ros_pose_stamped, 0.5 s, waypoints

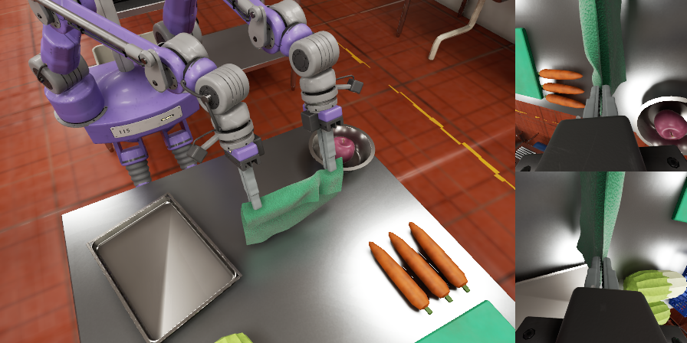R 615 124 981, 37 3 -93, 92 7 37, 3. L 601 310 982, 37 3 -93, -92 -7 -37, 3. Camera 1007 -34 1576, -59 25 -77, 43 90 -4
right_pose: {position: {x: 0.6153, y: 0.1236, z: 0.9809}, orientation: {x: 0.667, y: 0.721, z: 0.141, w: 0.128}}
right_gripper: {position: 0.0027}
left_pose: {position: {x: 0.6011, y: 0.3098, z: 0.9816}, orientation: {x: -0.720, y: 0.667, z: -0.130, w: 0.139}}
left_gripper: {position: 0.0029}

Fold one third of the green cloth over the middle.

right_pose: {position: {x: 0.5508, y: 0.1171, z: 0.9472}, orientation: {x: 0.656, y: 0.707, z: 0.194, w: 0.181}}
right_gripper: {position: 0.0052}
left_pose: {position: {x: 0.5358, y: 0.3060, z: 0.9471}, orientation: {x: -0.706, y: 0.657, z: -0.178, w: 0.195}}
left_gripper: {position: 0.0059}
